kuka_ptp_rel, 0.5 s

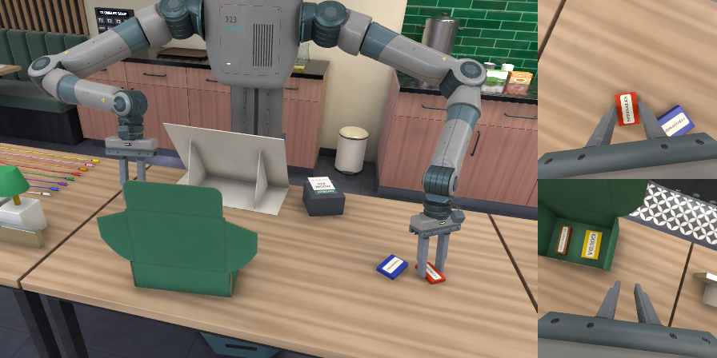R joints 47 58 -72 132 46 -84 67, 470 -278 151, 25 1 -97, 6 -100 1, 32. L joints 45 71 -82 91 59 -48 57, 506 571 17, 19 9 -98, 41 -91 0, 48. Torso joints 893. Base. Camera 1335 181 724, -87 -7 -48, -11 99 4

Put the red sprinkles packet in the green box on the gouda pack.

R: PTP_REL {A1 -0.04, A2 0.05, A3 0.00, A4 0.05, A5 -0.04, A6 0.03, A7 0.02}
L: PTP_REL {A1 2.21, A2 2.76, A3 1.32, A4 4.42, A5 1.52, A6 -3.78, A7 -0.26}
L: GRIP(45.1)
